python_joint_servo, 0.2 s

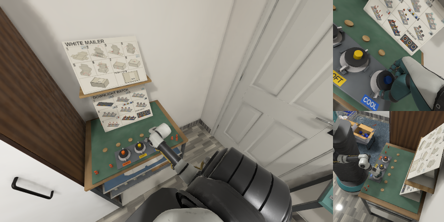R joints 1 13 101 7 -65 11, 454 -310 56, 0 1 -100, 99 -13 -1, 35, tips 15 12 124, 15 80 125, 7 43 65, -10 40 58, -21 41 53. Torso joints 443. Base. Head -43 42. Camera 52 -61 753, 54 -50 -67, -68 -73 0
arm.servo_j([0.017, 0.222, 1.763, 0.115, -1.143, 0.193])
arm.gripper.move(0.035)
arm.move_thumb(0.015, 0.012, 0.124)
arm.move_index(0.015, 0.080, 0.125)
arm.move_middle(0.007, 0.043, 0.065)
arm.move_ring(-0.010, 0.040, 0.058)
arm.move_little(-0.021, 0.041, 0.053)
torso.move(0.443)
base.move(0.000, 0.000, 0.000)
head.move(-0.749, 0.732)

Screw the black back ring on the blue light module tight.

arm.servo_j([0.068, 0.056, 1.667, -0.348, -1.225, 0.695])
arm.gripper.move(0.020)
arm.move_thumb(0.016, 0.027, 0.122)
arm.move_index(0.016, 0.065, 0.123)
arm.move_middle(0.007, 0.043, 0.064)
arm.move_ring(-0.010, 0.041, 0.057)
arm.move_little(-0.021, 0.041, 0.052)
